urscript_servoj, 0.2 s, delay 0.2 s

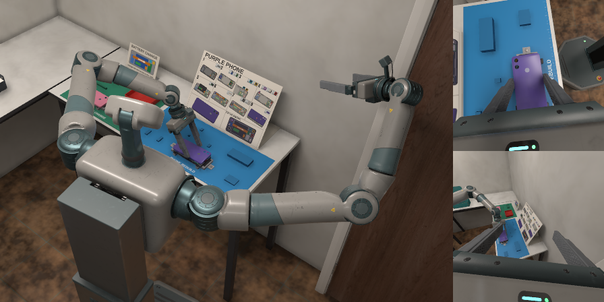R joints 100 66 -47 77 -54 91 -22, 591 -430 594, 44 78 -44, 83 -54 -13, 128. L joints 94 38 -114 106 -76 47 -39, 564 95 46, -6 -43 -90, -99 13 0, 74. Torso joints 732. Base. Camera -727 -650 1537, 64 29 -71, 46 -89 5
servoj([1.7465, 1.1599, -0.8158, 1.3405, -0.9480, 1.5881, -0.3812]) # right
rq_move(0) # right
servoj([1.6474, 0.6705, -1.9973, 1.8509, -1.3194, 0.8174, -0.6852]) # left
rq_move(108) # left
set_torso([0.732])
set_base([0.000, 0.000, 0.0000])

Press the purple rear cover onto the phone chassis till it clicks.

servoj([1.6322, 0.6628, -1.9980, 1.8414, -1.3256, 0.8172, -0.7071]) # left
rq_move(124) # left
set_base([0.000, 0.000, -0.0001])
